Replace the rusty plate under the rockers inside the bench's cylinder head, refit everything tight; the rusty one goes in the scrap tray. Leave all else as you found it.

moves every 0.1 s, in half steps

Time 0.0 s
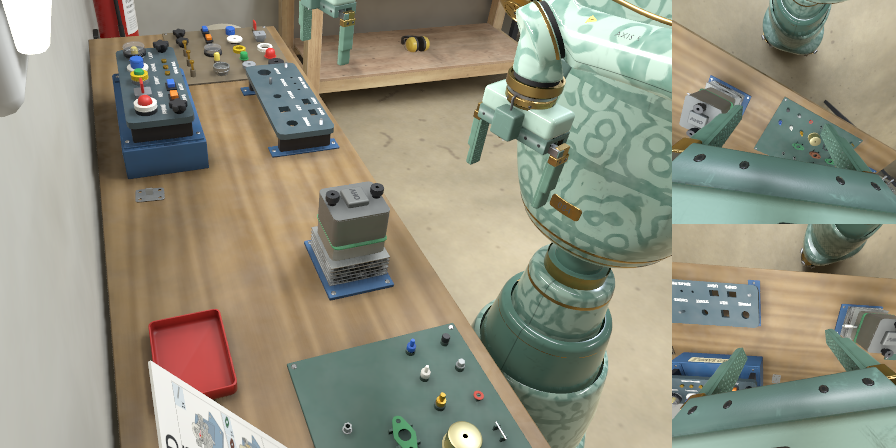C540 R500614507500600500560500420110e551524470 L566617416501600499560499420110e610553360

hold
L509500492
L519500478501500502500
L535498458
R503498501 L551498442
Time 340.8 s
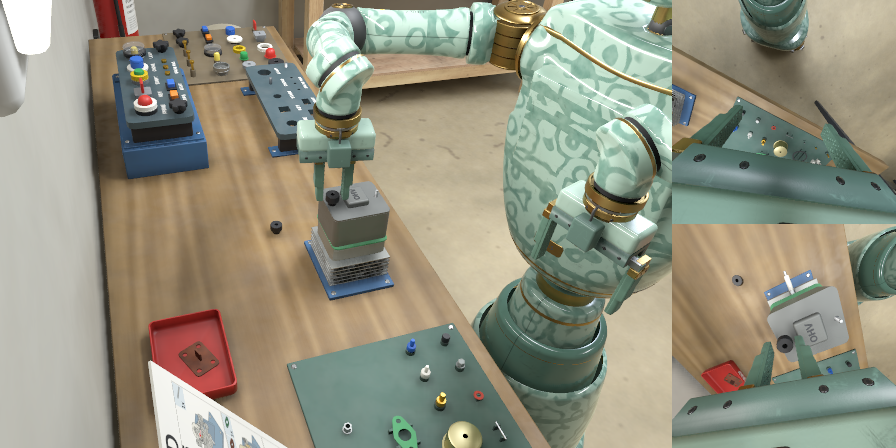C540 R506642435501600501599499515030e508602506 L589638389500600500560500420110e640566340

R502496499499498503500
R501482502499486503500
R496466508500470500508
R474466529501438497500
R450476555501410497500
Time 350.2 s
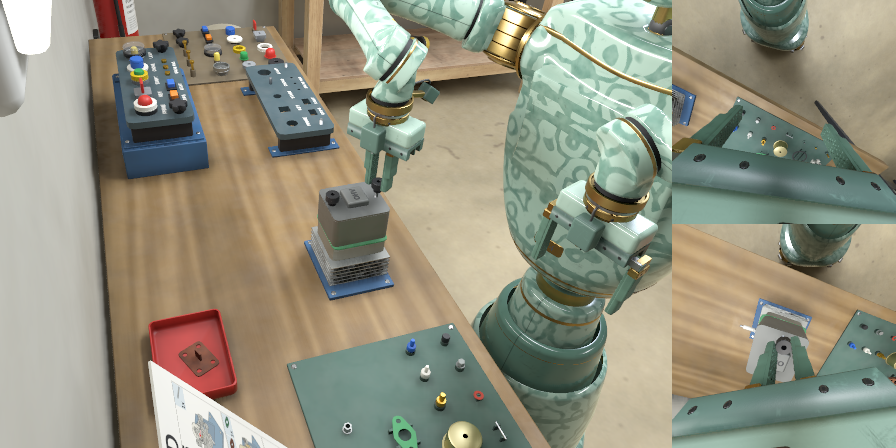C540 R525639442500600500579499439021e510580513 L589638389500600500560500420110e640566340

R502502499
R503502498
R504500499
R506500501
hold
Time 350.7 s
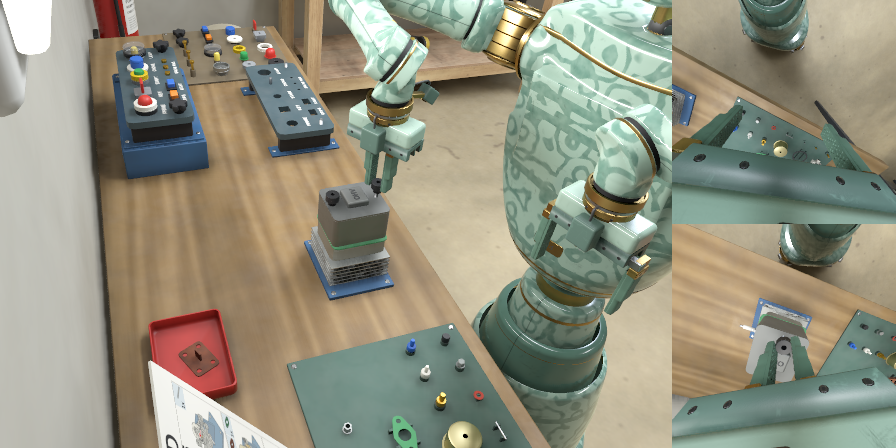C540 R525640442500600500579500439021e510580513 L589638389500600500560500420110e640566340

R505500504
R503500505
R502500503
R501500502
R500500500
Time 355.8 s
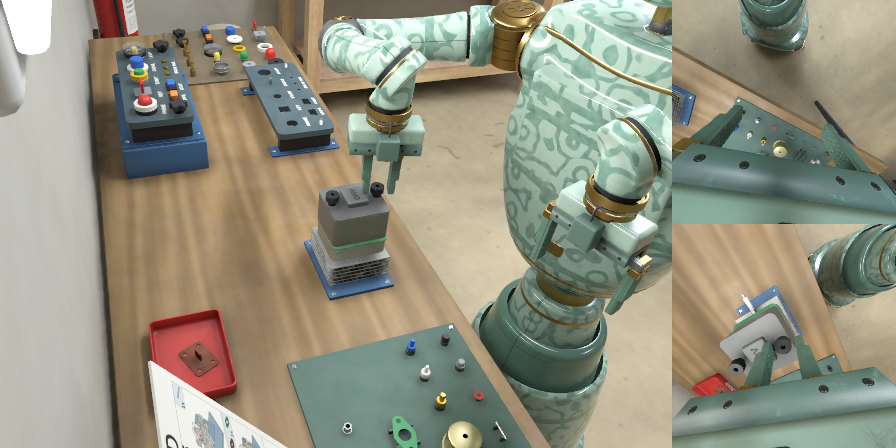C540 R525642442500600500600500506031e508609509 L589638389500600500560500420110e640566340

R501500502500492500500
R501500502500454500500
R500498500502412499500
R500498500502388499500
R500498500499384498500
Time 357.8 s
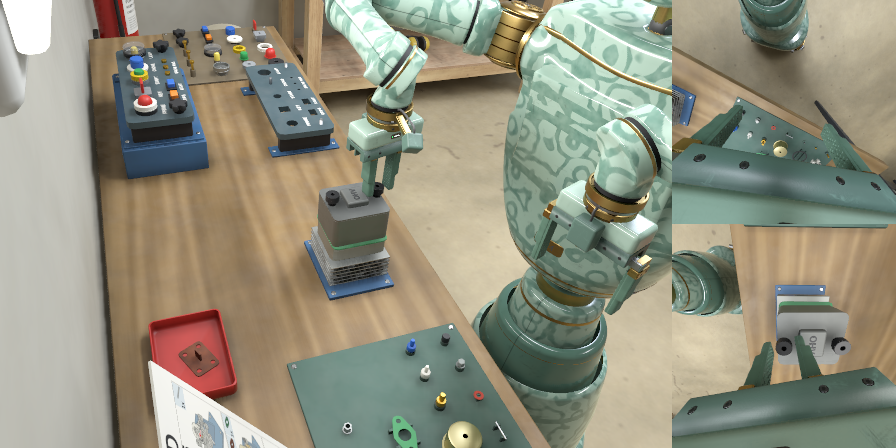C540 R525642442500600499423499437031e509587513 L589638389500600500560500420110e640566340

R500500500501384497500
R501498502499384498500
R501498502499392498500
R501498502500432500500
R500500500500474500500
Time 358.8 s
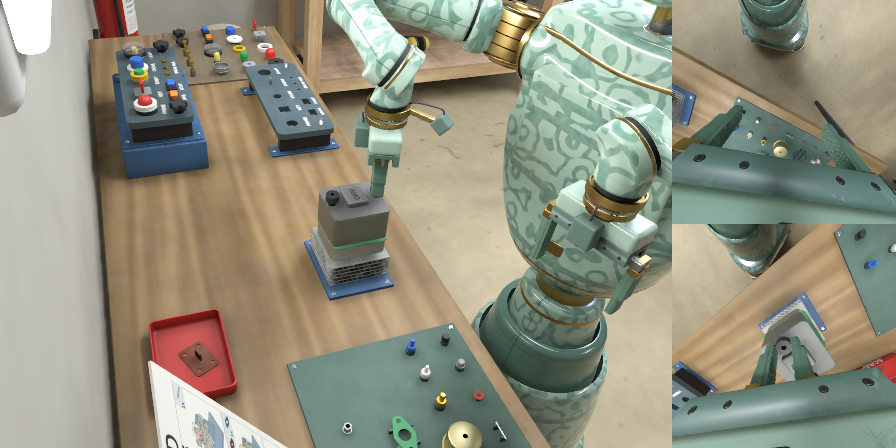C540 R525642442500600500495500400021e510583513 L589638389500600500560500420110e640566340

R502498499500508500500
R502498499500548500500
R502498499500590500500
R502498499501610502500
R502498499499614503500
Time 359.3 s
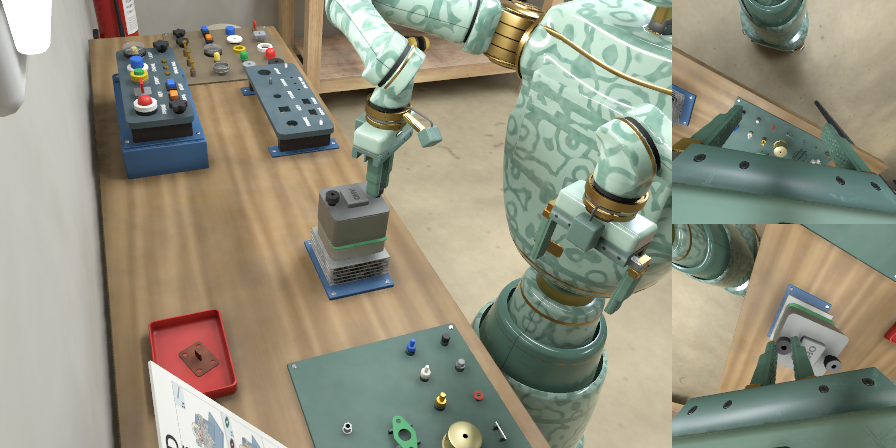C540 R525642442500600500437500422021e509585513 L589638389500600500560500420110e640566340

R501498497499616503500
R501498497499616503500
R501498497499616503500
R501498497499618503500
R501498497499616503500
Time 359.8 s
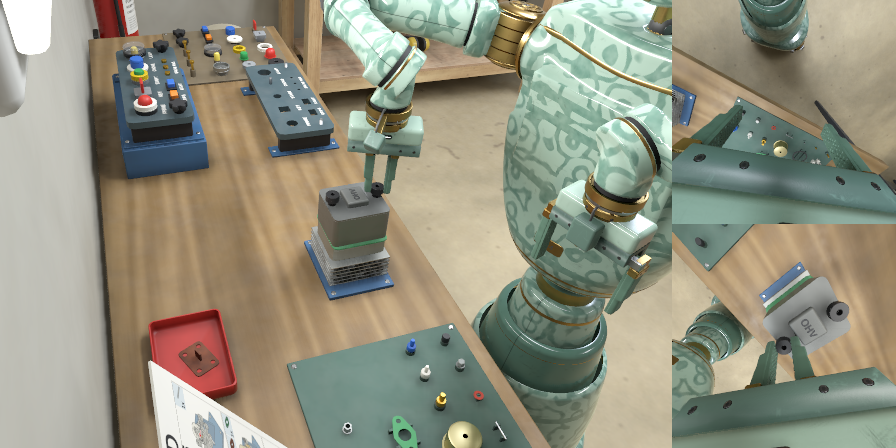C540 R525642442500600500401500516020e509590512 L589638389500600500560500420110e640566340

R501498497499616503500
R501498497498616504500
R501498497498616504500
R501498497501616504500
R501498497502616503500
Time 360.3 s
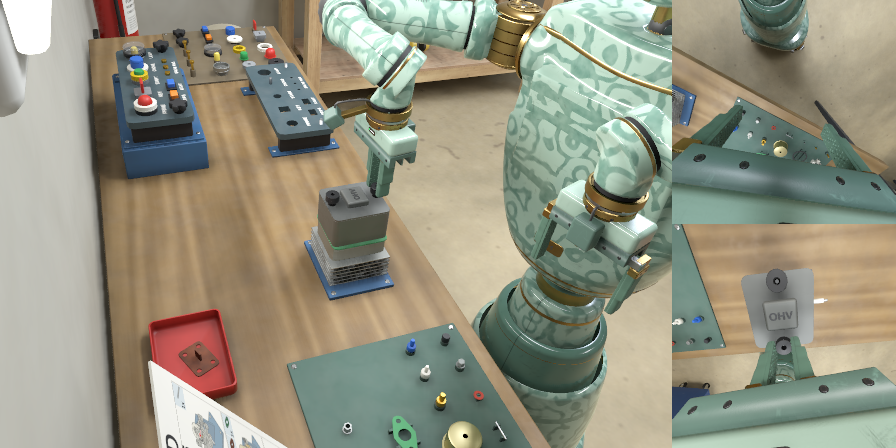C540 R525642442500600500464500593020e508595512 L589638389500600500560500420110e640566340

R501498497499616503500
R501498497499616503500
R501498497499616503500
R501498497501618502500
R501498497501618502500
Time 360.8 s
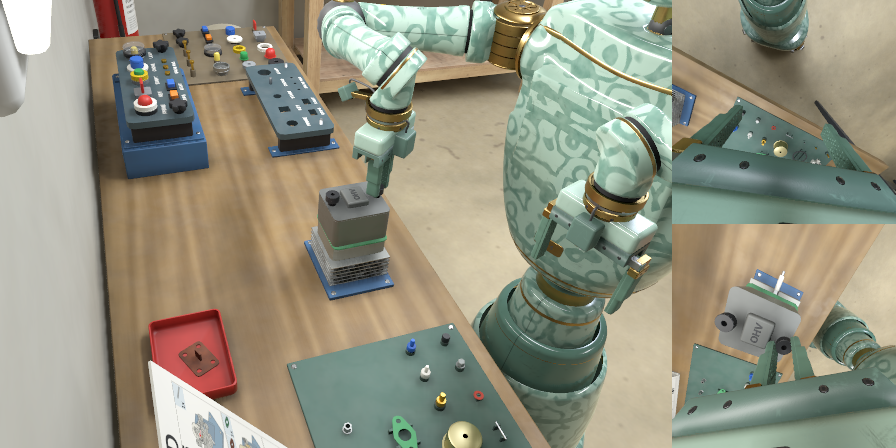C540 R525642442500600501563499578020e508601511 L589638389500600500560500420110e640566340

R502498499499616503500
R502498499499616503500
R502498499498608501500
R502498496498570501500
R502498496498528501500
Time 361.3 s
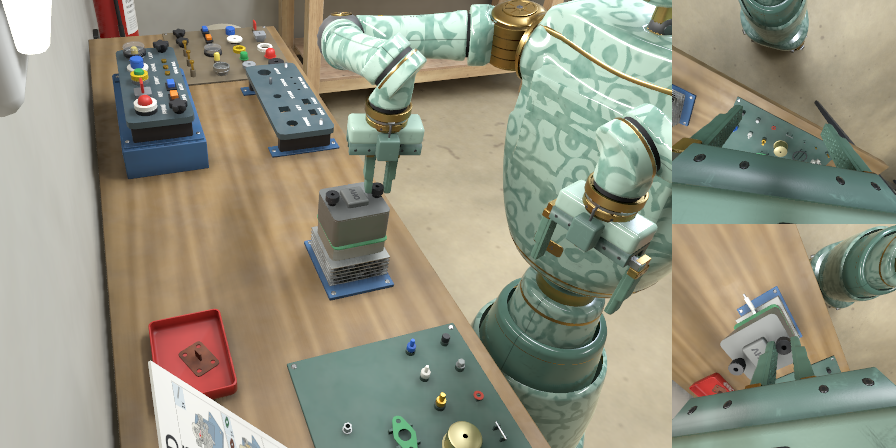C540 R525642442501600501600499506020e508607509 L589638389500600500560500420110e640566340

hold
hold
R502498499500500500500
hold
hold
hold
hold
R502498499
hold
hold
R502498499500500500510
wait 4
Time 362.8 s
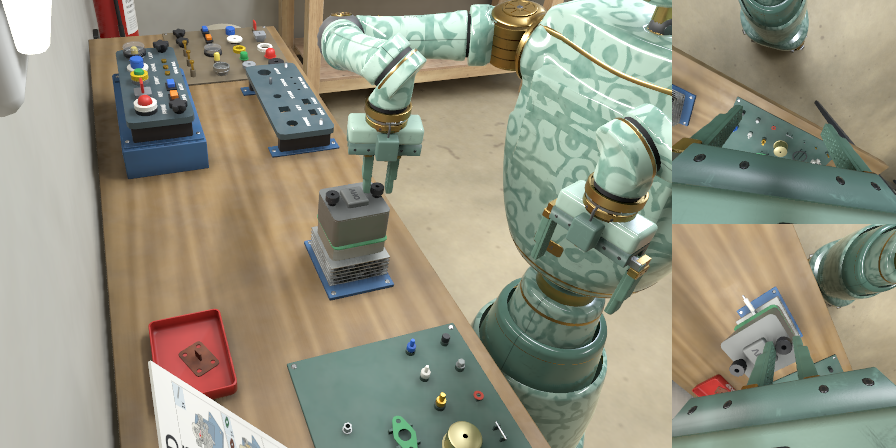C540 R525642442501600501600499505030e508607509 L589638389500600500560500420110e640566340

hold
hold
R501500502500470500500
R500500500499424498500
R500498500499394498500
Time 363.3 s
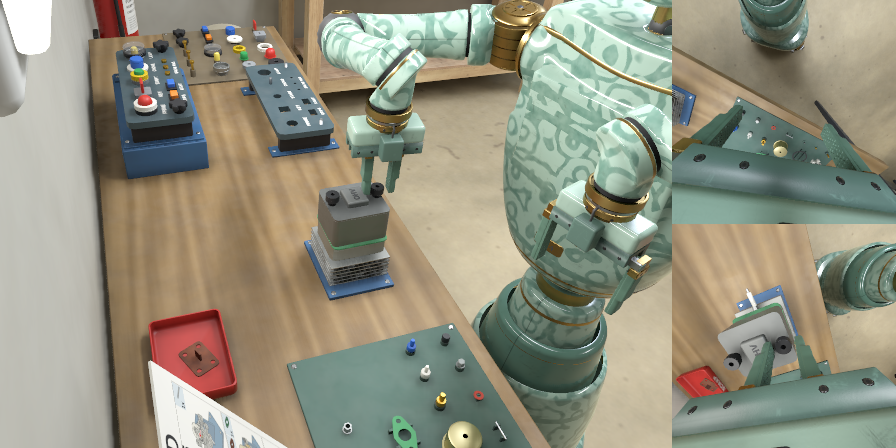C540 R525642442501600501596499529030e508606510 L589638389500600500560500420110e640566340

R500498500499386498500
R501498502500386500500
R501500502500386500500
R500500500499384498500
R500498500499384498500
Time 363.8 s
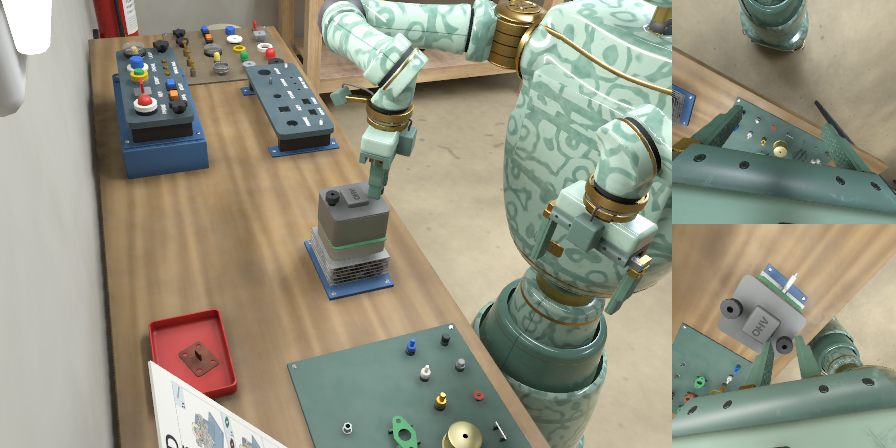C540 R525642442500600501523499597030e508599511 L589638389500600500560500420110e640566340

R500498500499386498500
R501498502500386500500
R501498502502384499500
R501498502502384499500
R500500500499384498500
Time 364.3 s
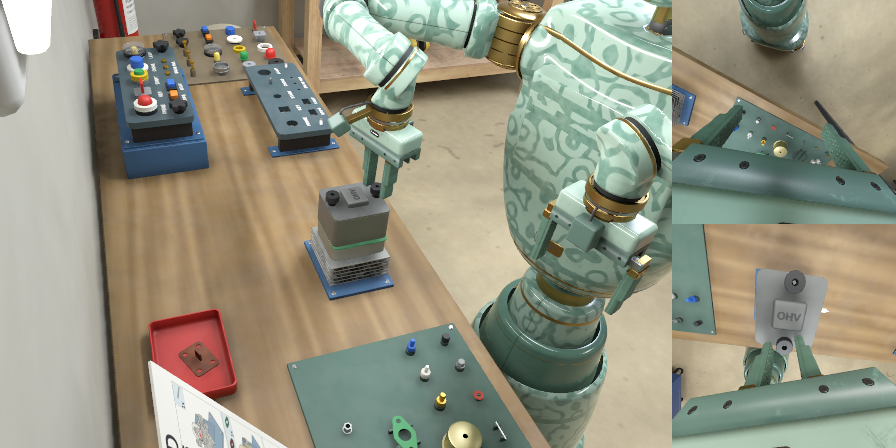C540 R525642442499600501427499569030e508592512 L589638389500600500560500420110e640566340

R500500500499384498500
R500498500499386498500
R500498500499386498500
R501498502502384499500
R501498502502384499500
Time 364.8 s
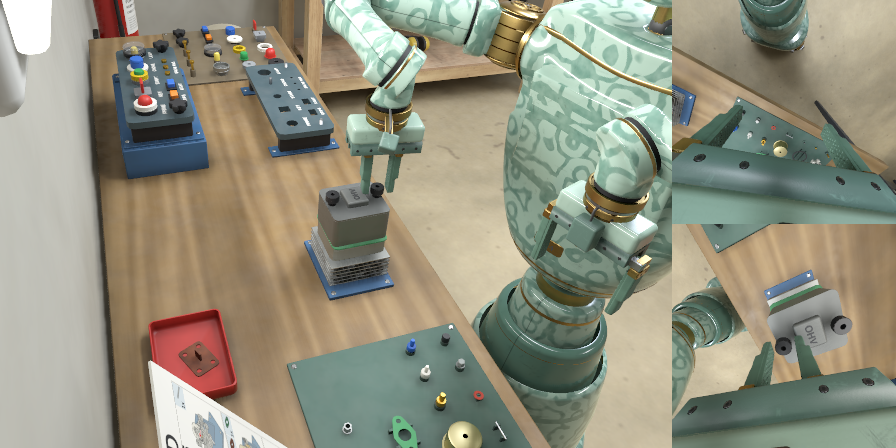C540 R525642442500600500404500472030e509588513 L589638389500600500560500420110e640566340

R502498499499384498500
R502500499499386498500
R501500502499386498500
R501498502502386499500
R500498500502414499500
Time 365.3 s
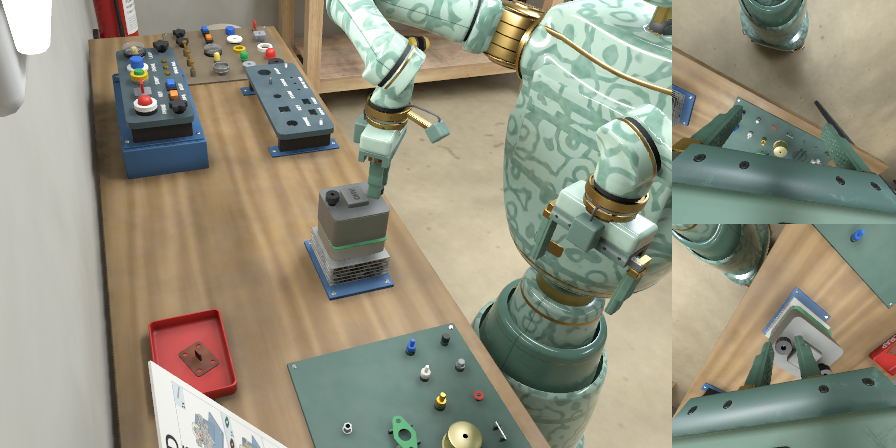C540 R525642442500600499476499403030e510583513 L589638389500600500560500420110e640566340

R500498500500458500500
hold
R501500502500500500470
hold
hold
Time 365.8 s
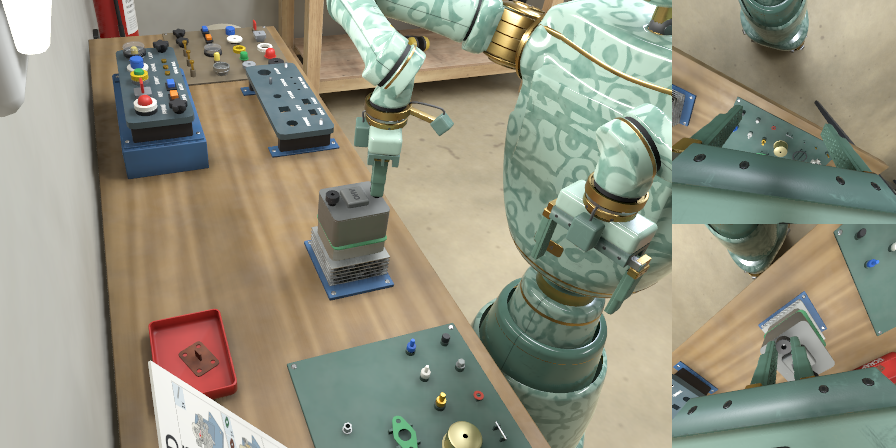C540 R525642442500600500494500400020e510583513 L589638389500600500560500420110e640566340

hold
hold
R502500499500528500500
R502500499500574500500
R502500499498604501500
R502500499499616503500
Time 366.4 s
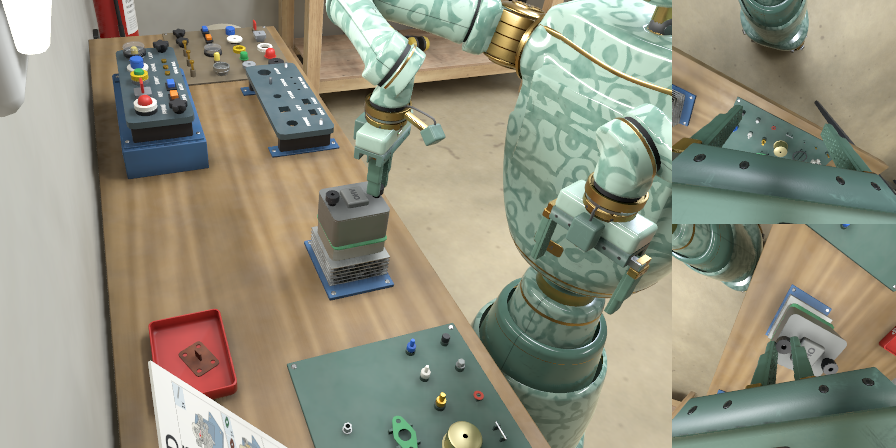C540 R525642442500600499444500417020e509584513 L589638389500600500560500420110e640566340

R502500499499616503500
R501500497498616501500
R501500497498618501500
R501500497498618501500
R501500497499618503500
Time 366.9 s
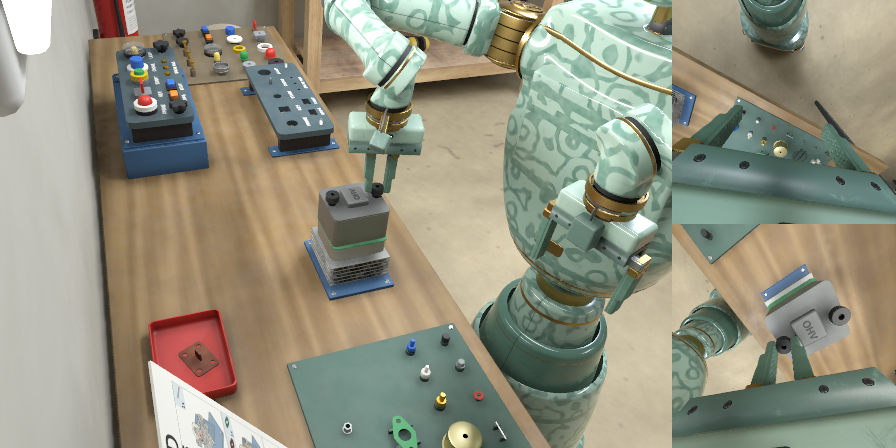C540 R525642442500600500400500507020e509589513 L589638389500600500560500420110e640566340

R501500497499616503500
R501500497499616503500
R501500497499618503500
R501500497499618503500
R501500497499616503500
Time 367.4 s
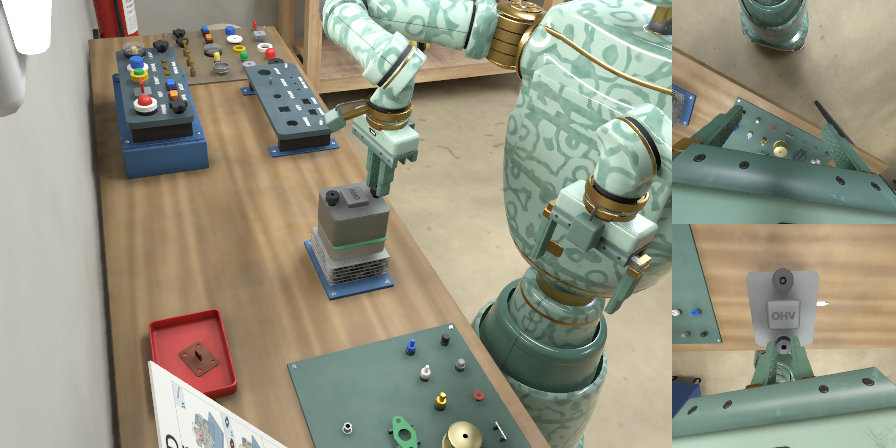C540 R525642442500600500456500590020e508594512 L589638389500600500560500420110e640566340

R501500497501616504500
R501500497501618504500
R501500497499618503500
R501500497499616503500
R501500497501616502500
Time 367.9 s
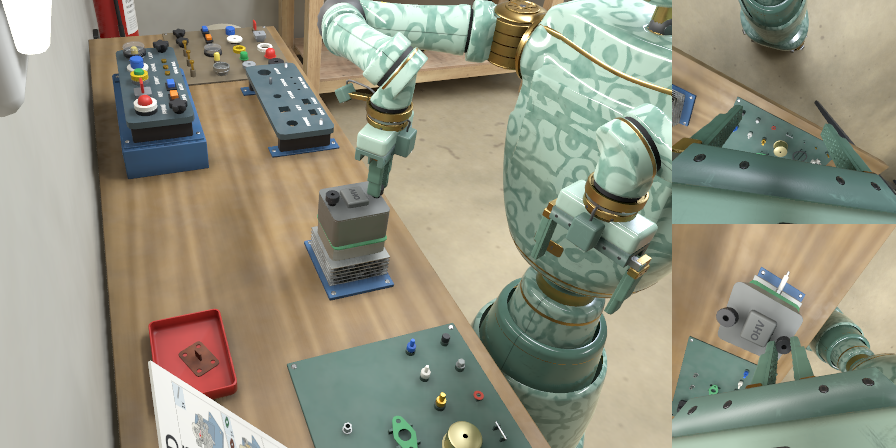C540 R525642442500600501555499583020e508600511 L589638389500600500560500420110e640566340

R502500499501618502500
R502500499498618501500
R502500499498616501500
R502500499498588501500
R502500499498544501500
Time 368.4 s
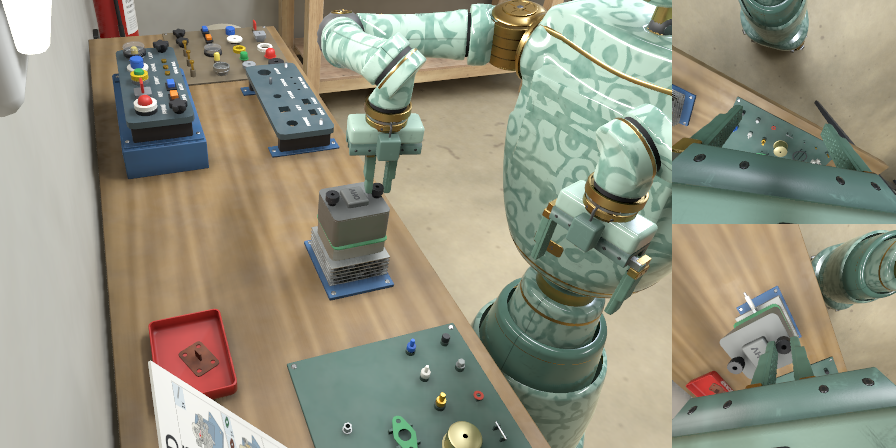C540 R525642442501600501600499508020e508606510 L589638389500600500560500420110e640566340

hold
hold
R502498499500500500511
hold
hold
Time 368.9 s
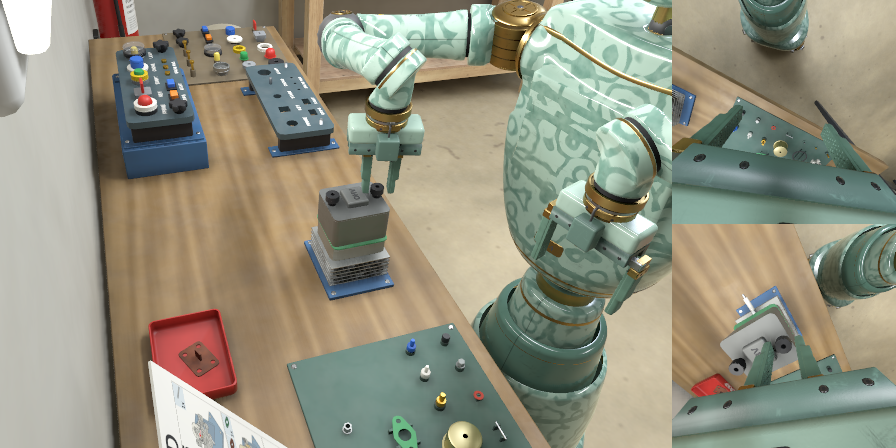C540 R525642442501600501600499506031e508607509 L589638389500600500560500420110e640566340

hold
R500500500500490500500
R500500500500452500500
R500500500500414500500
R501498502500394500500
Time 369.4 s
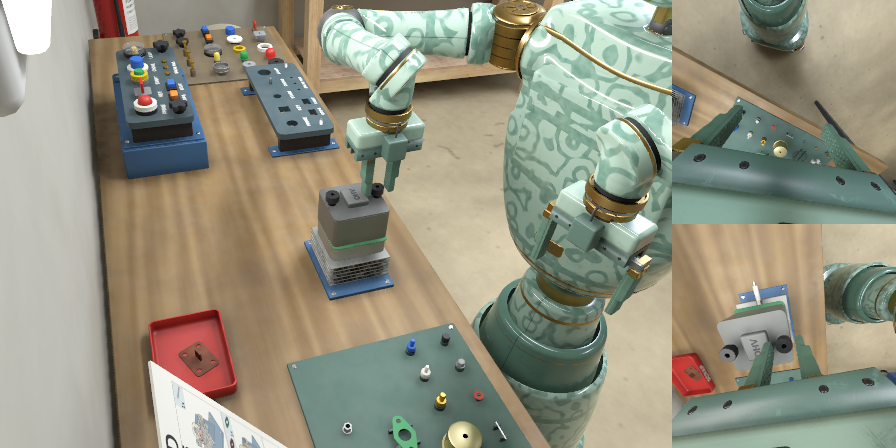C540 R525642442500600501589499546031e508604510 L589638389500600500560500420110e640566340

R501498502499390498500
R501498502499390498500
R500500500499390498500
R500500500500390500500
R501498502502390499500
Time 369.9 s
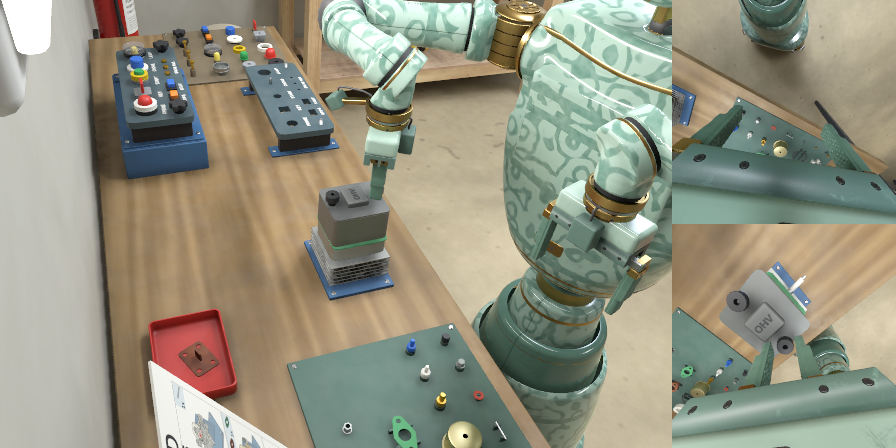C540 R525642442500600500509500600031e508598511 L589638389500600500560500420110e640566340

R501498502502390499500
R500498500499392498500
R500498500499392498500
R501498502499390498500
R501500502500390500500
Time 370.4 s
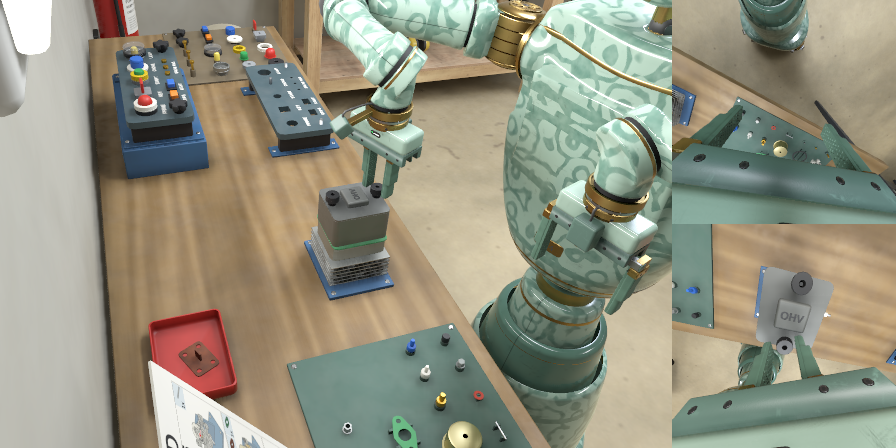C540 R525642442499600500422500562031e508592512 L589638389500600500560500420110e640566340

R500500500500390500500
R500498500501390497500
R500498500501390497500
R501498502499390498500
R503500501499390498500
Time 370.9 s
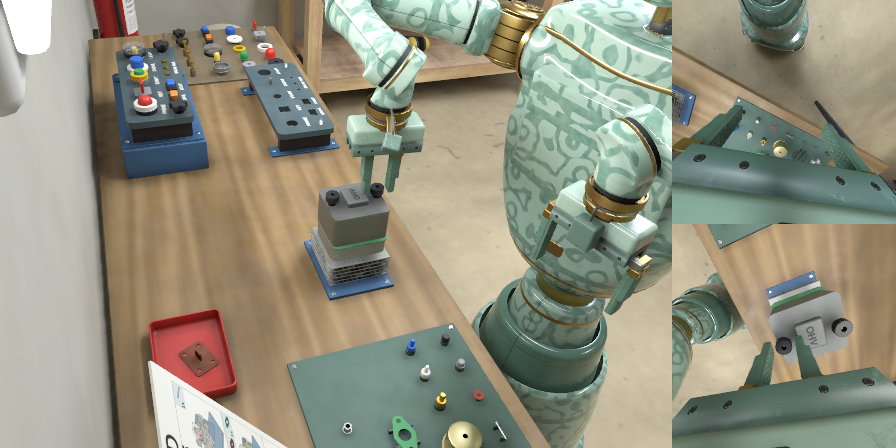C540 R525642442500600499405500468031e509587513 L589638389500600500560500420110e640566340

R500498500500390500500
R500498500500390500500
R500498500499390498500
R501500502501390497500
R501500502502390499500
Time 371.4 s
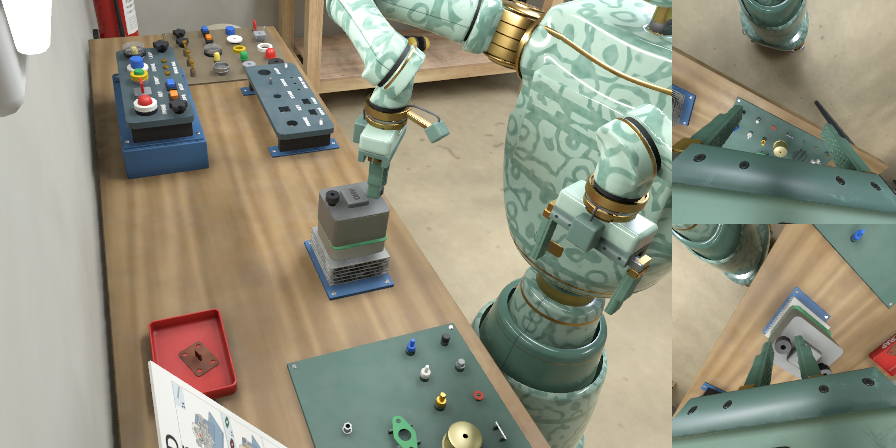C540 R525642442500600499476500403031e510584513 L589638389500600500560500420110e640566340

R503498501500400500500
R502498499500438500500
hold
hold
R501500502500502500470
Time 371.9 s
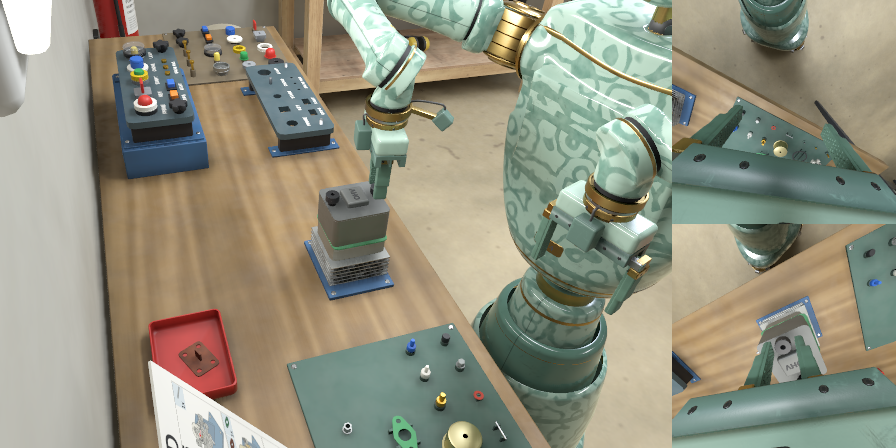C540 R525642442500600500513500401030e510582513 L589638389500600500560500420110e640566340

hold
hold
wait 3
R502498499500542500500
R502498499500586500500
R502498499498608501500
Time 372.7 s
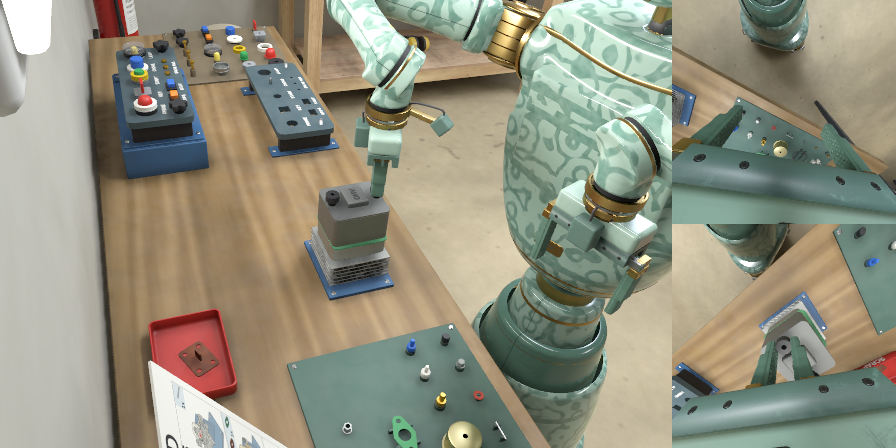C540 R525642442501600500483500401020e510583513 L589638389500600500560500420110e640566340

R502498499499610503500
R502498499499610503500
R501498497498608501500
R501498497498608501500
R501498497498608501500
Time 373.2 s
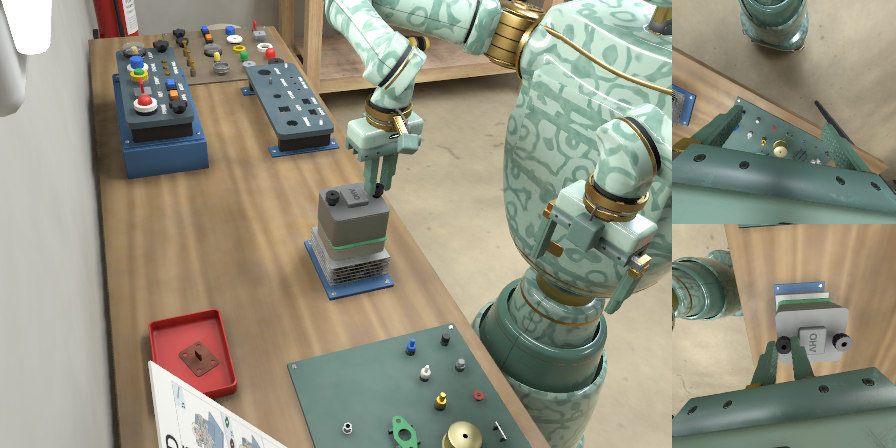C540 R525642442500600500409500460020e509587513 L589638389500600500560500420110e640566340

R501498497499608503500
R501498497499608503500
R501498497499608503500
R501498497498608504500
R501498497498608504500
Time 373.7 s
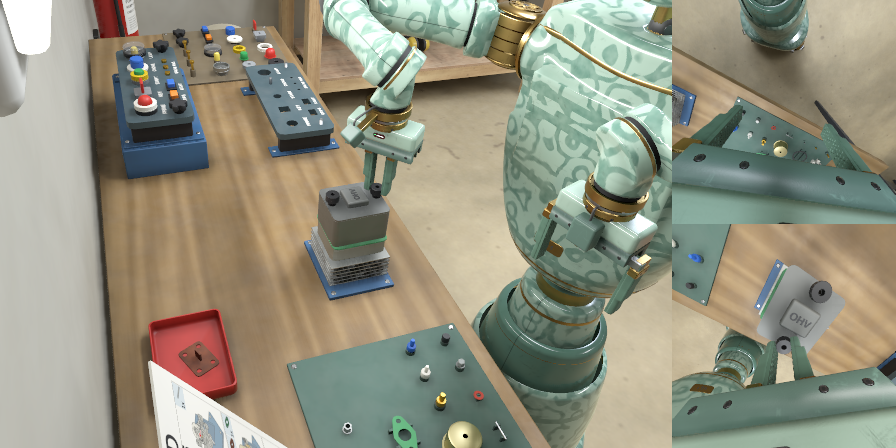C540 R525642442500600500415500553020e508592512 L589638389500600500560500420110e640566340

R501498497499608503500
R502498499499608503500
R502498499499608503500
R502498499499608503500
R502498499501608502500
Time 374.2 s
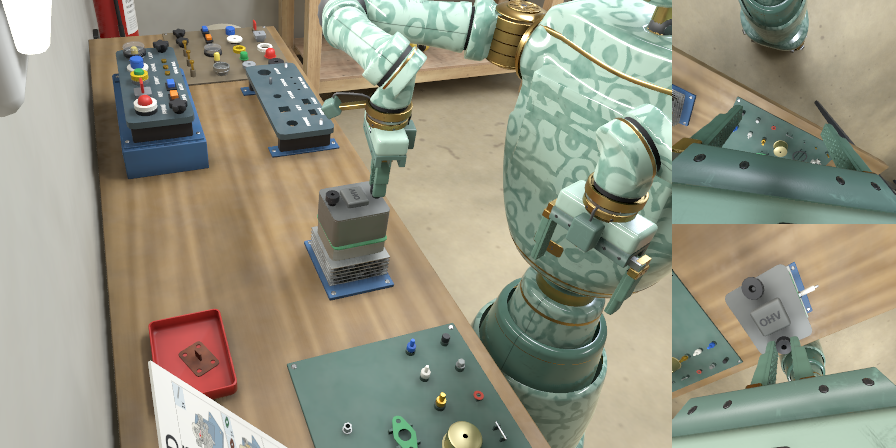C540 R525642442500600500497500600020e508597512 L589638389500600500560500420110e640566340

R502498499501598502500
R502498499501588502500
R502498499501578502500
R502498499501572502500
R502498499500564500500
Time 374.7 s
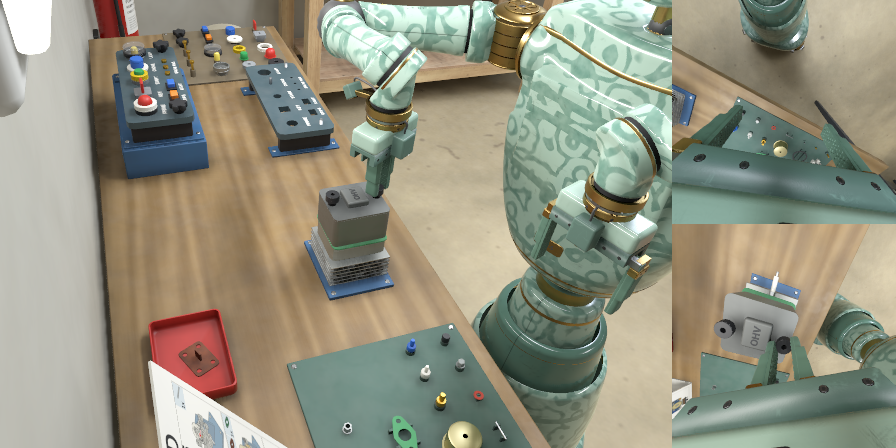C540 R525642442500600501568500573020e508601511 L589638389500600500560500420110e640566340

R502498499500558500500
R502498499500550500500
R502498499500542500500
R502498499500526500500
hold
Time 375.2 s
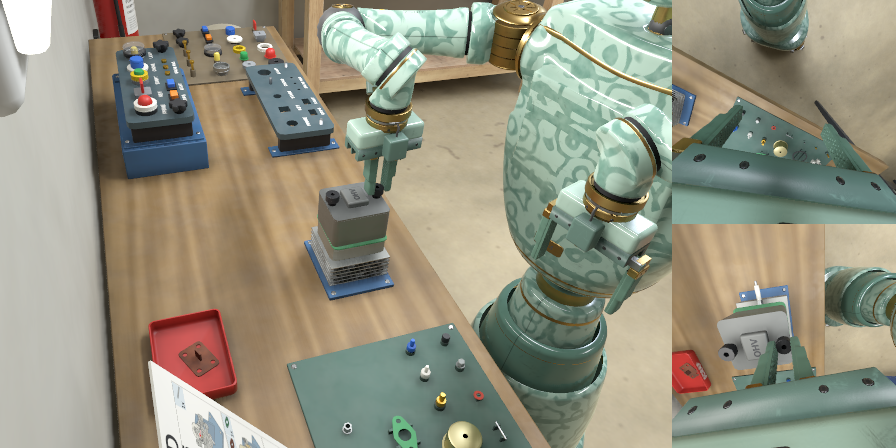C540 R525642442500600501592499540020e508604510 L589638389500600500560500420110e640566340

hold
R502498499500500500511
hold
hold
hold
R500498500
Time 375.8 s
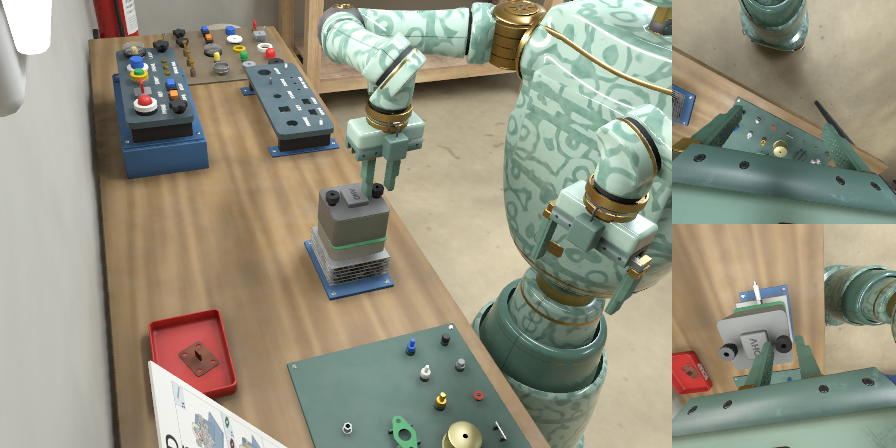C540 R525642442501600501592499540030e508604510 L589638389500600500560500420110e640566340

R500484500500490500500
R496470498500474500500
R478466493500442500500
R456472484500412500500
R437480477499398498500
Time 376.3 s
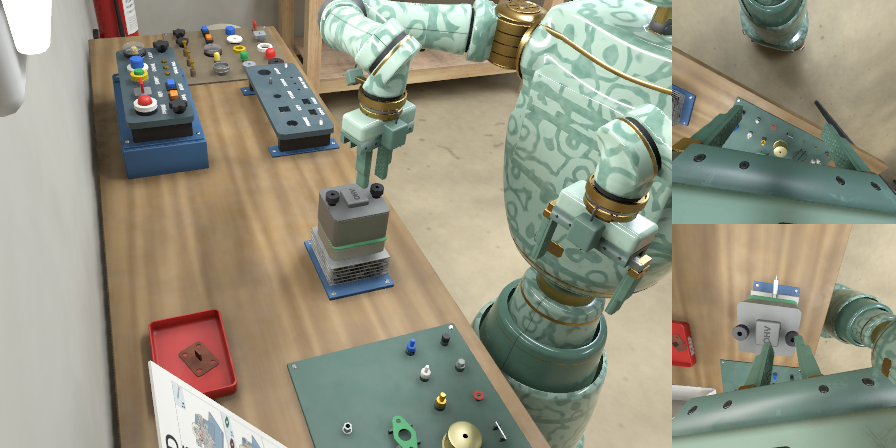C540 R520636440500600501570499572030e508597509 L589638389500600500560500420110e640566340

R429490475499394498500
R438506479500392500500
R456518484500396500500
R477524491500420500500
R492522498498448501500
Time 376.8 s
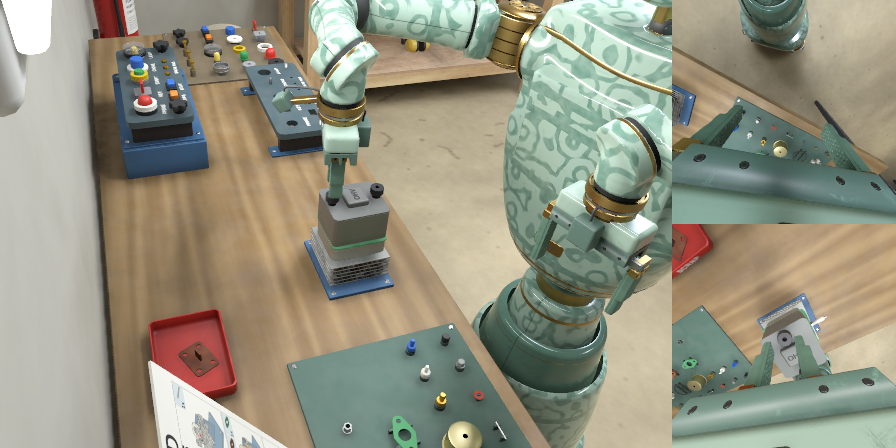C540 R507638435500600501488499599030e508591507 L589638389500600500560500420110e640566340

R501518502498474501500
R501514502
R503510501
R501508502500500500470
R501504502
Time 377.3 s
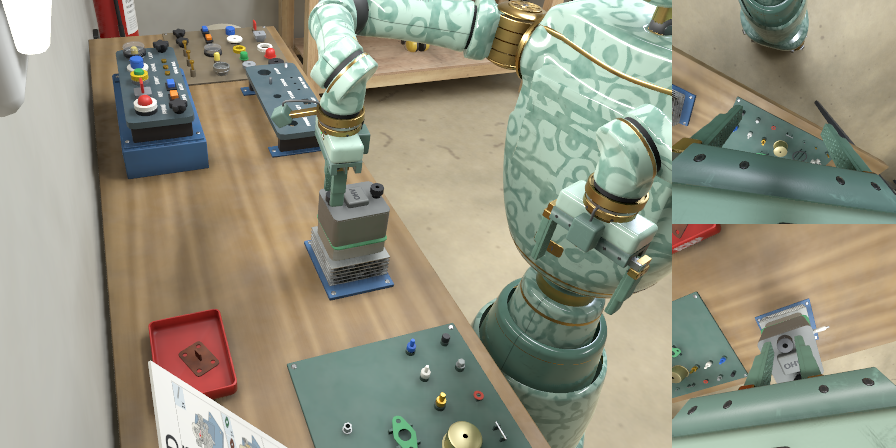C540 R507642435499600500476500597029e508593507 L589638389500600500560500420110e640566340

hold
hold
hold
hold
R501500497500512500500
R501500497500522500500
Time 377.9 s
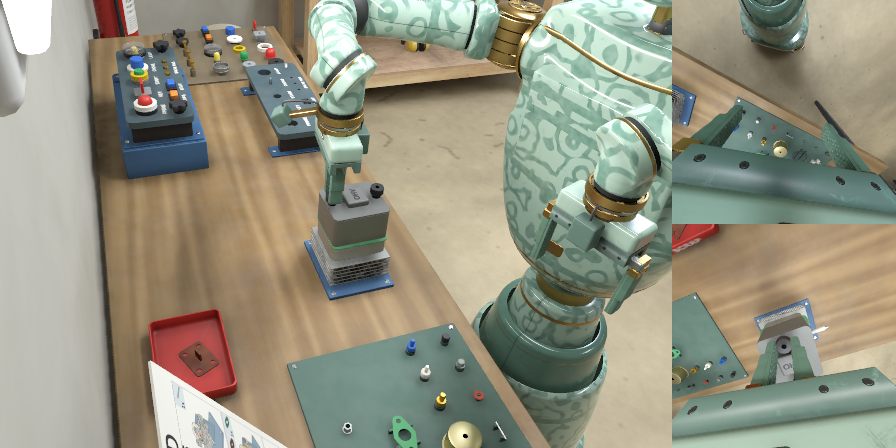C540 R507642436500600500479499598020e508593507 L589638389500600500560500420110e640566340

R502500499500528500500
R503500498500528500500
R503500498500530500500
R503500498500530500500
R503500498500522500500
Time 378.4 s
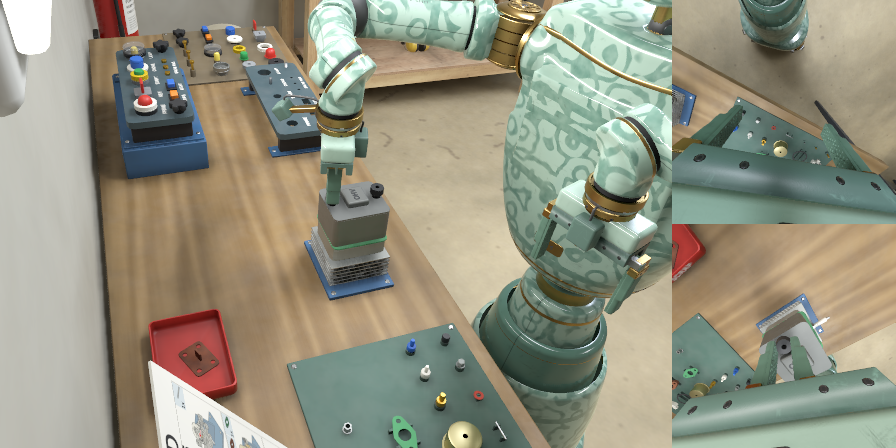C540 R507642436500600501502499600020e508594507 L589638389500600500560500420110e640566340

hold
hold
R502498499500500500500
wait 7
R500498500500500500511
hold
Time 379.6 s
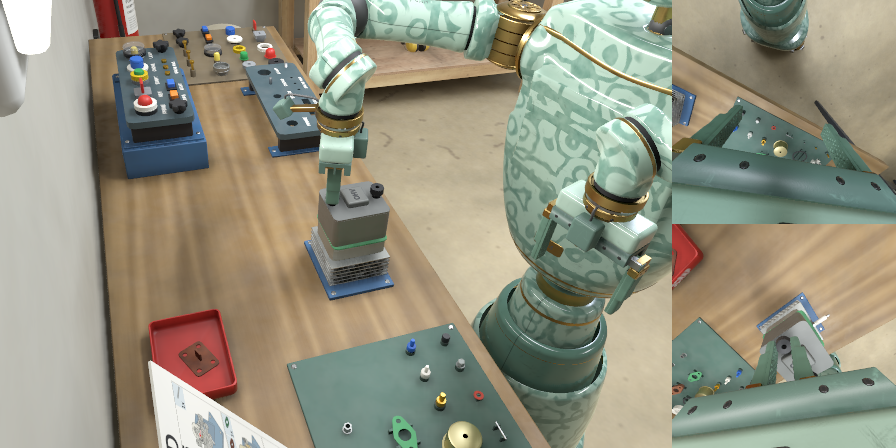C540 R507642436500600501505499600028e508594507 L589638389500600500560500420110e640566340

hold
R503490501500502500500
R502476499498504501540
R502454499498504501540
R499434503500502500520
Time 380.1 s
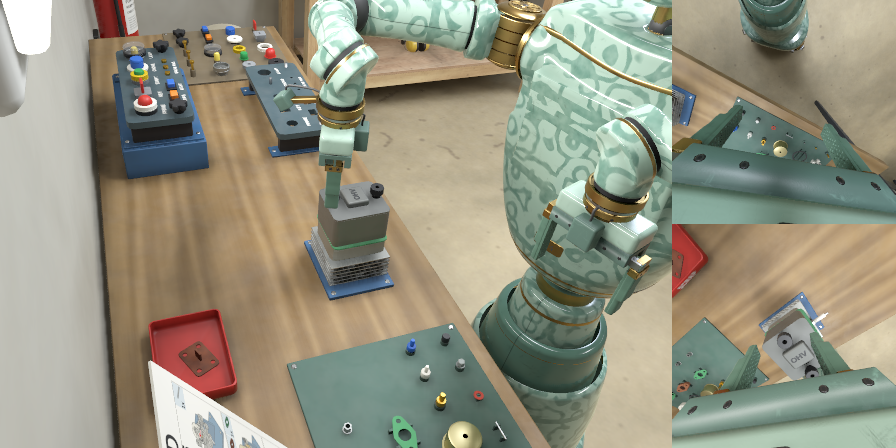C540 R507637435499600500507500600071e508592507 L589638389500600500560500420110e640566340

R493422519
R482422541
R472436562
R465450574
R466464573
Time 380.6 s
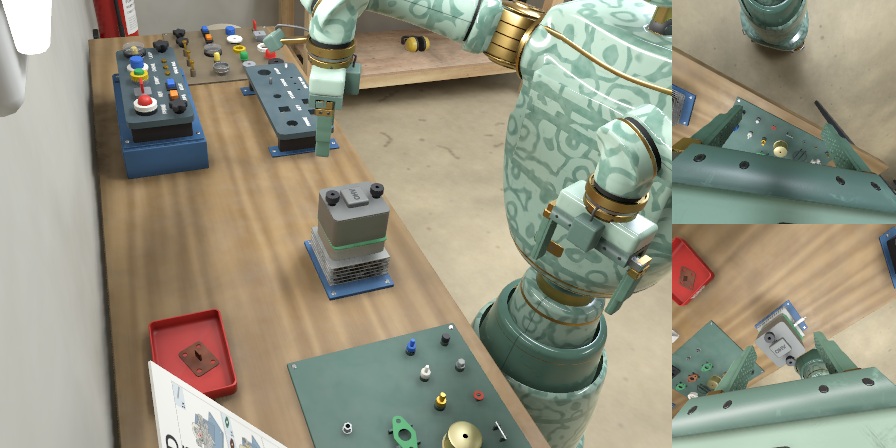C540 R501619447499600500507500600081e510582516 L589638389500600500560500420110e640566340

R471472565
R477478549
R485486532
R494492516
hold
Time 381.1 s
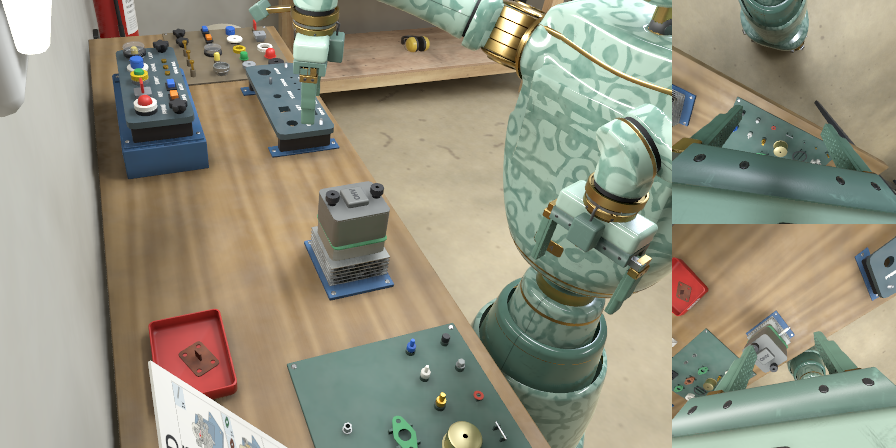C540 R496614458499600500507500600081e513580525 L589638389500600500560500420110e640566340

hold
R500500500
hold
hold
hold
hold
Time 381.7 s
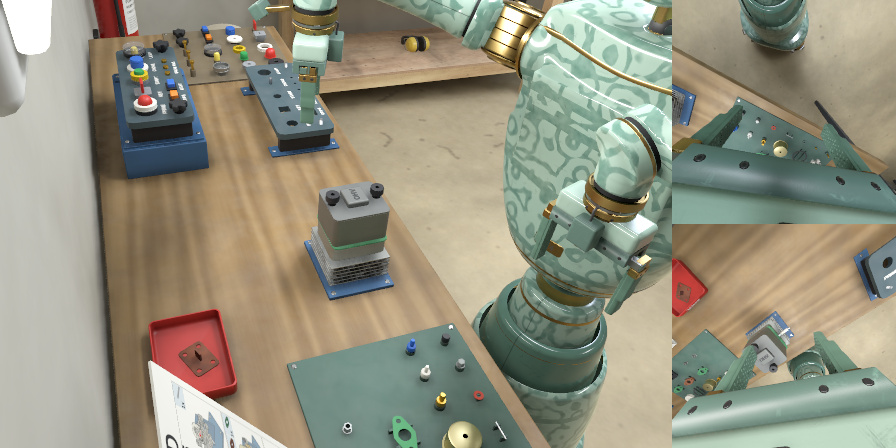C540 R496614458499600501507499600081e513580525 L589638389500600500560500420110e640566340

hold
hold
hold
hold
hold
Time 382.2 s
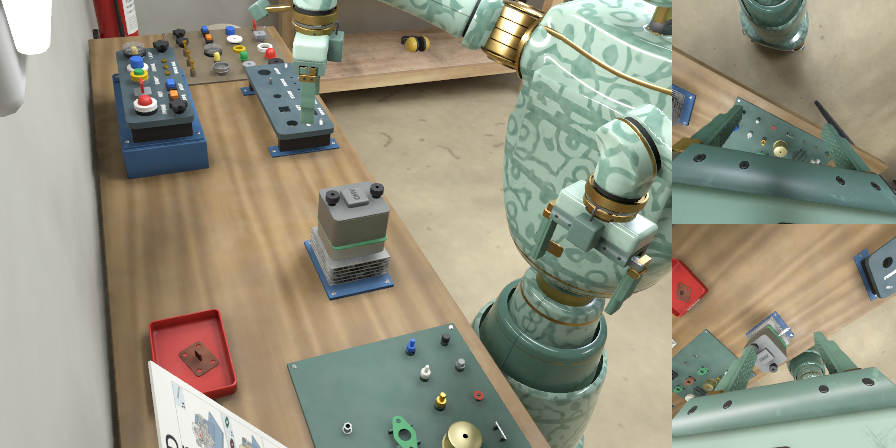C540 R496614458499600501507499600081e513580525 L589638389500600500560500420110e640566340

done
